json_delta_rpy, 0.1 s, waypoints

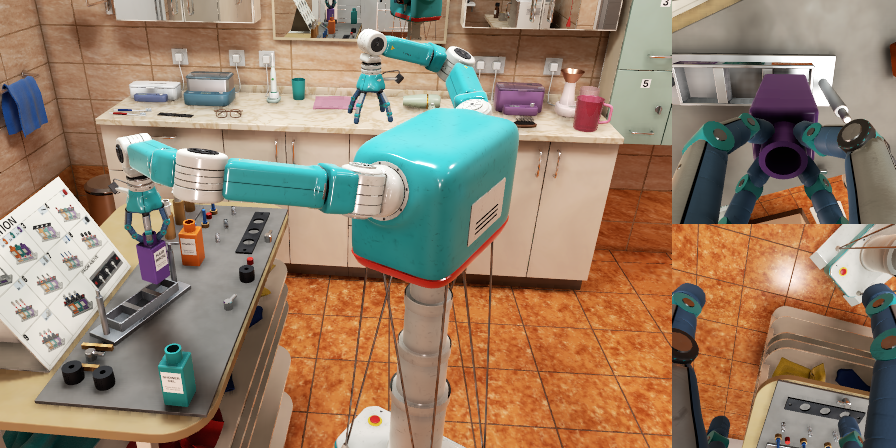R 390 -300 319, 0 0 -100, 0 100 0, 126, tips 0 -73 123, 72 0 123, 0 72 123, -72 0 123. L 516 452 189, -1 1 -100, 81 -59 -1, 23, tips 0 18 122, 18 0 123, 0 -19 123, -18 0 123. Base. Camera -556 1188 868, 52 -72 -47, -81 -59 0

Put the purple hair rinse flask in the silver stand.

{"right": {"position": {"x": -0.6, "y": 0.3, "z": 0.7}, "rotation": {"roll": -0.1, "pitch": 0.0, "yaw": 0.0}}, "left": {"position": {"x": -0.2, "y": 1.2, "z": -10.8}, "rotation": {"roll": -0.2, "pitch": -0.3, "yaw": -0.5}, "grip": 0.07, "thumb": {"thumb_x": 0.0, "thumb_y": -22.0, "thumb_z": -14.1}, "index": {"index_x": -32.2, "index_y": 0.0, "index_z": -23.1}, "middle": {"middle_x": 0.0, "middle_y": 33.3, "middle_z": -23.5}, "ring": {"ring_x": 32.2, "ring_y": 0.0, "ring_z": -23.2}}, "base": {"forward": -0.3, "left": 0.0, "turn_left": 0.0}}
